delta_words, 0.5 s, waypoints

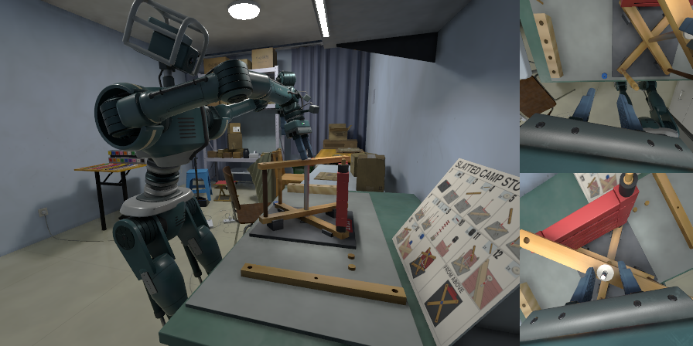R 159 112 857, 28 94 -20, -55 -1 -84, 41. L 112 38 1061, 0 100 0, -53 0 -85, 41. Base. Camera 375, -1 19 98, 100 3 0

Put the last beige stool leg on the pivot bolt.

R left 8 up 31 near 3 tipaway 0 open 1 L right 0 B500500500
